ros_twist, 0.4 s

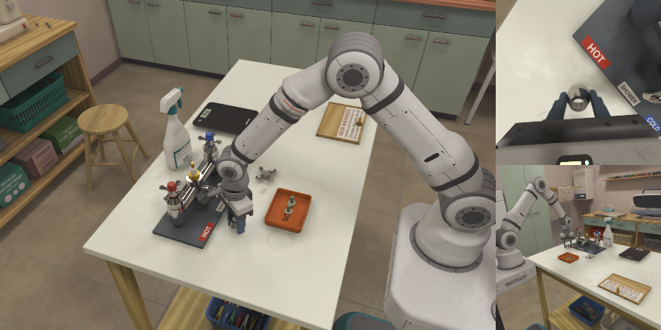R 584 67 44, 1 0 -100, 79 -61 0, 44. Base. Camera 279 728 900, 28 -70 -66, -93 -36 -1

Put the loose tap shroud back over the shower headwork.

twist: {linear: {x: 0.116, y: -0.058, z: 0.166}, angular: {x: 0.00, y: -0.01, z: -0.13}}
gripper: {position: 0.039}
cmd_vel: {linear: {x: 0.000, y: 0.000}, angular: {z: 0.000}}
